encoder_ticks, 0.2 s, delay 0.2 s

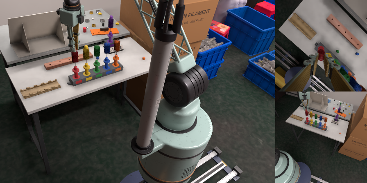R joints -10 39 107 0 35 -25, 766 130 1027, 1 0 -100, 57 -82 0, 20. Torso joints 217. Base. Camera -435 635 1858, 56 -49 -67, -57 -81 11
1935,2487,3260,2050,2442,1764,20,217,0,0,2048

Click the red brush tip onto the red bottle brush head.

1934,2507,3264,2050,2421,1764,0,216,0,0,2048
